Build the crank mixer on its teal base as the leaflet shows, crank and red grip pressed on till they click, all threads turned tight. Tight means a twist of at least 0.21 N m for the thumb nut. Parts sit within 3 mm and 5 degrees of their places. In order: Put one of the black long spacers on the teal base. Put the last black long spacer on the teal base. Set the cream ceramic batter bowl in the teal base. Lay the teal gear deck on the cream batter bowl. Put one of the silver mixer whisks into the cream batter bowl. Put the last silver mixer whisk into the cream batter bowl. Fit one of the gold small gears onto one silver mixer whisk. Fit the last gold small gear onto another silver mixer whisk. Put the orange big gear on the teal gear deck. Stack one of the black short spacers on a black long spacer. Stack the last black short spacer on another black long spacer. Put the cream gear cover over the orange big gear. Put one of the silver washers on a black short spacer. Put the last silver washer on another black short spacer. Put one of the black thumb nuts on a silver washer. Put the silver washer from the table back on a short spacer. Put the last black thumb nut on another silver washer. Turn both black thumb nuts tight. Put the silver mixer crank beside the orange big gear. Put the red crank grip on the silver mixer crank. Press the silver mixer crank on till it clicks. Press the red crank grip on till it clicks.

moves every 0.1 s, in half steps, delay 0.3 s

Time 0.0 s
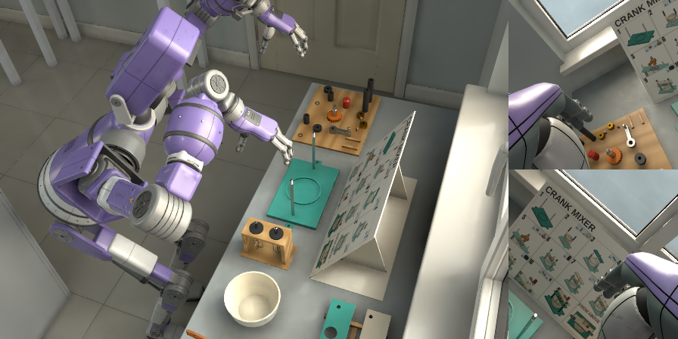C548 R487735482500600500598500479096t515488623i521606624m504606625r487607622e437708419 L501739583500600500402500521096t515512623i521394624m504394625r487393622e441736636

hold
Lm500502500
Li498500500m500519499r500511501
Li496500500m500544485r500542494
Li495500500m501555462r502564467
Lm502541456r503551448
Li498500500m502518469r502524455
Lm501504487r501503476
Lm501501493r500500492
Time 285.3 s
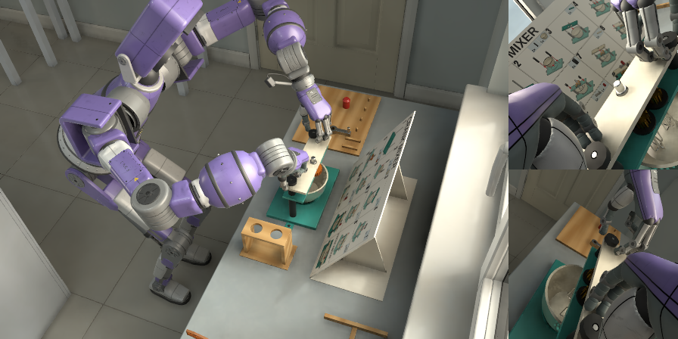C548 R502775492499600499547501588038t516521624i524573625m506575625r490540564e425741450 L520775535500600500440500580036t515478624i523427626m506428625r490460566e490725628

R500498500501526498500t500505500i500496500m500496500 Lt500496500i500506499m500505500
R500500500t500505500m500496500e489488495 Li500505500
Rt500504500i500496500m500496500e500494500 Lt500497500i500504500m500505500
Rt500501500i500496500m500496500 Lt500497500i500504500m500505500
Rt500499499i500496500m500496500 Lt500502500i500505500m500505500
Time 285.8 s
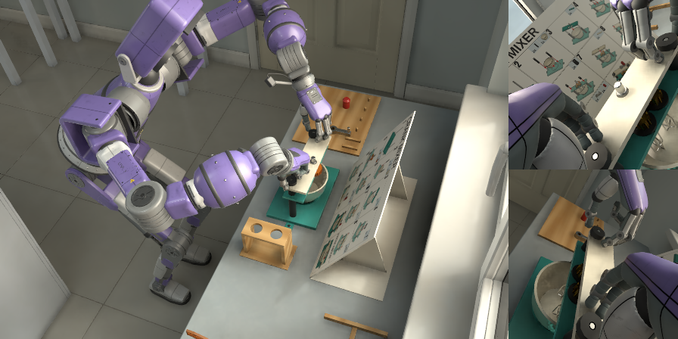C548 R502775492500600500561500579034t515524624i524575625m506571625r490540566e422741449 L520775535500600500440500580032t515477624i524430625m506430625r490460566e490725628

Ri500496500m500496500 Lm500499500
Ri500496500m500495500 Li500504500
Rt500499500i500496500m500501500 Lt501491499i499503499m500505498
Ri500496501m500501500 Lt502477494i498509497m499512496r500500498
R500500500500504500500i500496500 L500500500500504500500t503467488i497515494m499517493r500500497
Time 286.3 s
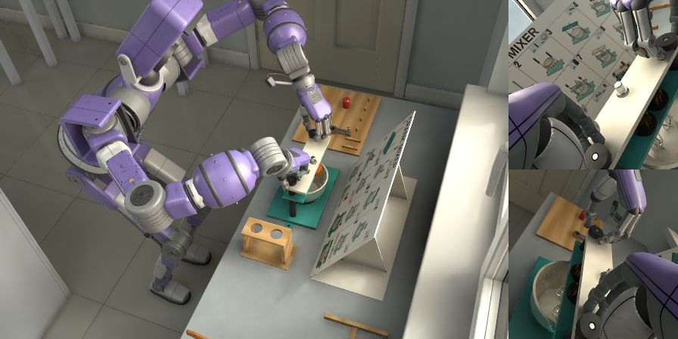C548 R502775492500600500561500579027t515524624i524568625m506565625r490540566e421740448 L520775534500600500440500580027t515477624i524435626m506434626r490460566e490725628

R500500500500520500500i500495500 L500500500500520500500t502476492i498511496m499512495
R500500500500534500500i500494500 L500500500500536500500i498511496m500512495r500500497
R499500497500542500500t500507499i499496499m500496499 L500500500500542500500t501476492i498512496m500513495r500500497
R499500497500544500500t501519495i498491496m500491496r500501498 L500500500500544500500t500478493m500512496
R499500497498544499500t503530490i497486494m499485494r500500497e483478493 L500500500500544500500i499512496m500512495r500499497
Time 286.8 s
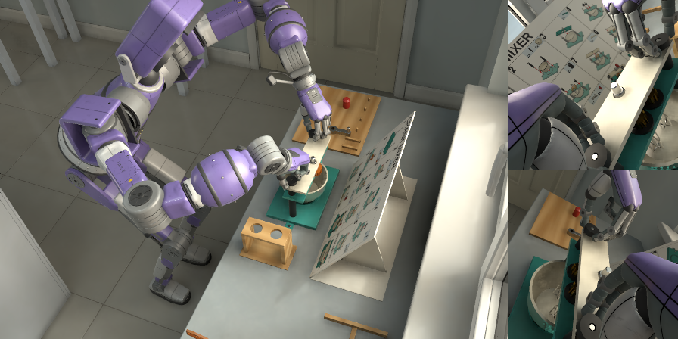C548 R503775492500600500568500573026t515524624i524563626m506565625r490540566e421740448 L520775534500600500448500585021t516472624i523436625m506437625r490460563e490726628

R501500498498544499500t503532488i497483493m499483492 L500500500500544500500
R501500498500542500500i497482493m499482492r500500497 L499500502500542500500
R501498498500538500500t502527490i498484494m500485493r500500497 L499500502500538500500r500499498e505510489
R501498498500526500500t503530489i497483494m500484493e497486501 L500500500500524500500
Rt503532487m500483492r500500497 Lt500474491i498513496m499514494r500499498
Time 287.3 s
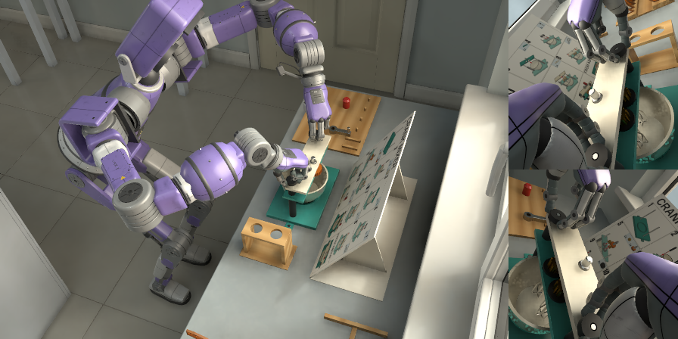C548 R502775492500600500591500541020t516528624i524562625m506564625r490540563e416736446 L520775534500600500484500599021t516472624i524436625m507437625r490459558e492731628

Rt502528489i497484494m499484493 L500500500500502500500t501471489i497514495m499516493r500499499
Rt503532487i497483493m499483492r500501497 Lt500473491i497513496m499515494
Lt500478493i498511497m499513495r500499499
R501500498500508500500t502530488m500484493 L500500500500504500500t500479493m499512495
R499500497499544502500t502528489i498484494m500485493r500501499 L500500500500524500500t500480494i499510497
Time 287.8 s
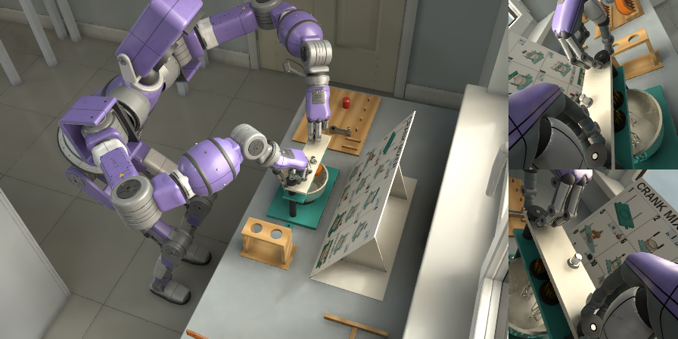C548 R502775492500600500596500527020t516528624i524561625m506564625r490540558e416733446 L520775534500600500499500600020t516472624i524437625m507436625r490457556e493732626

R499500497499580502500t501527490m500486494 L500500500500546500500t500481494
R501500498500596500500t501526491i498485494r500501499 L500500500500554500500t499482494i498509497m500511495
R498500499498600499500t501525491r499501499e548466537 L500500500500556500500
R498500499498600499500t500525491i498486495 L500500500500556500500t499482495m500511496
R498500499500602500500 L500500500500558500500
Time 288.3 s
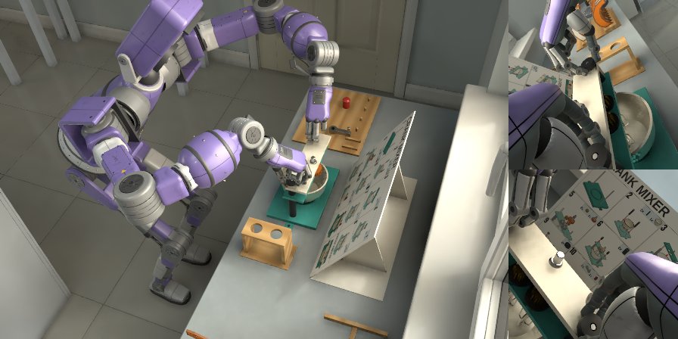C548 R503775492499600500599501489020t516528624i524562625m506564625r490542556e417731448 L520775534500600500521500598021t515472624i524436625m506436625r490457555e494734623

R498500499500604500500e569482563 L500500500500558500500
R499500502499600502500t500521493i497488496m500487495e566478570 L500500500503556499500t500483495i499508498
R499500502499602502500t500519494i497490496m500489495e559464578 L502500501501556498500
R497500501499590502500t501514496i498492497m500491496e544456576 L502500501500550500500t500488497i499506498m499508497
R497500501498558499500t501504499i500497499m499497499 L499500502500534500500t500497499i499502499m500502499
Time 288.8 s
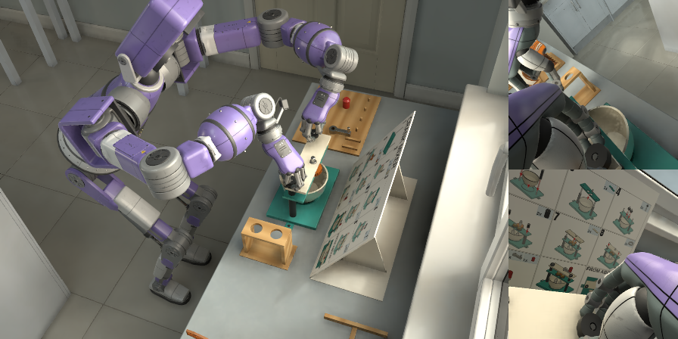C548 R503775492500600500553500415020t515528624i525561625m506564625r489543555e432725460 L520775534499600499566501575021t515473624i524436625m507436625r490457555e496738610

R499498502500522500500t501500500i501500500m499500500 Lt499501500i499500500m500499500
R499500502t500499500i500501500m500501500 L500500500t499502500i500499500
R499500502500488500500t500499500i500502500m500502500 L502502501501488498500t500502500i500498500m500498500
R499502502500446500500t500498500i500502500m500502500e470488468 L502502501501448498500t500502500i500498500m500498500
R499500502502408501500t500494500i500508500m500506500r500499502 L500502500500408500500t500505500i500494500m500493500r500501502e500496606
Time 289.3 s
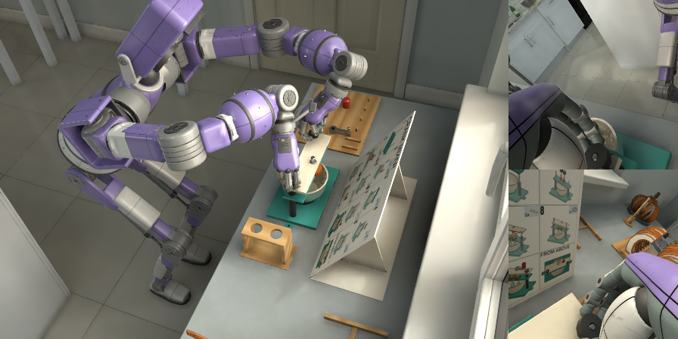C548 R503775492500600500502500400023t515526624i526563625m506566626r489543555e441718474 L520775534500600499585501552024t515474624i523435626m506435626r490457555e496738598

R499500502502388501500i499510499m500507499r500499505e431498426 L499500502500388500500t500504500i500494499m500493499r500502506
R500500500500388500500t500497501i499507500m500505500r500499506 L499500502499386502500i500495499r500503507
R501500498501392498500i498504500m500502500r501499505 L499498497497390501500i500496500r500502507
R499504497502400501500t500501500i499500500r501499505e435530441 L499502497497400501500i500500501m500501500r500501505e478460558
R499500497502404501500m500499500r501499504 L498498499498404499500
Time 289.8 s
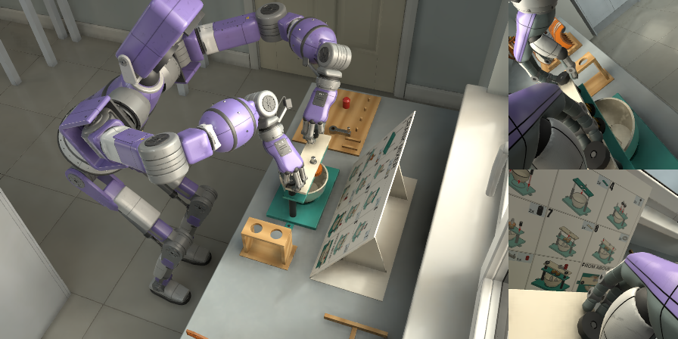C548 R502775492499600500563500423036t515521624i525572625m506572625r489542559e432717464 L520775535501600501536498593036t515479624i524428625m507427625r490458559e496736615

R500500500503408499500i500499500 L497498501498408499500r500500502
R501500498503408499500r500500502 L500500500498408499500e491464496
R501500498502406501500 L501500498498404499500t500499500e505494478
R503500499502404501500 L501500498500402500500
R503500499502402501500 L501500498499400502500
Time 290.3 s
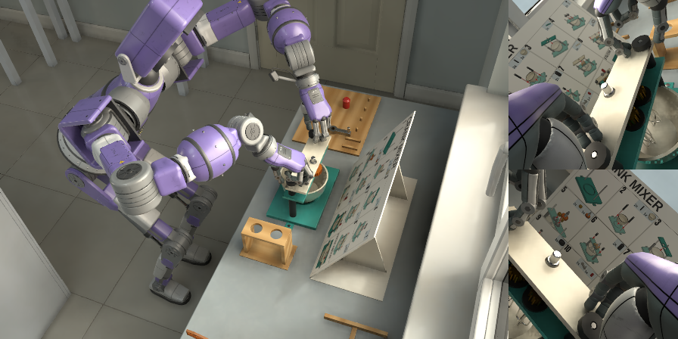C548 R502775492499600499600501500036t515521624i524573625m506573625r490540565e417724449 L520775535500600501451500587037t515479624i524427626m506428625r490460566e490726629

R503500499501400498500 L501500498500398500500
R500502500501392498500e558558526 L501500498500392500500
R500502500500386500500 L500500500500386500500t500501500i500502499
R500504500500386500500t500504500i500496500m500495500 L502502501502386501500t500496500i500506499m500504500e495486392
R501502503500384500500 L499504502502384501500i500506500
